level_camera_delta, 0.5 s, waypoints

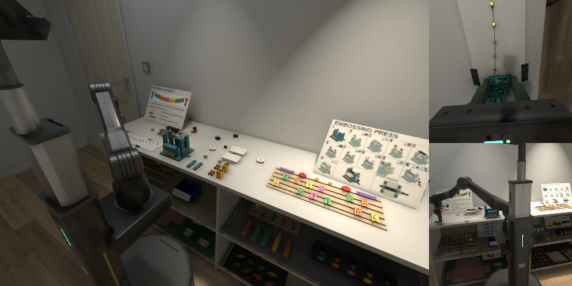R -688 632 1286, 0 100 0, -53 0 -85, 45. Base. Camera 654, 1 49 87, 100 -1 0

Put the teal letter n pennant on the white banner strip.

R500507499500500500490 B500500500
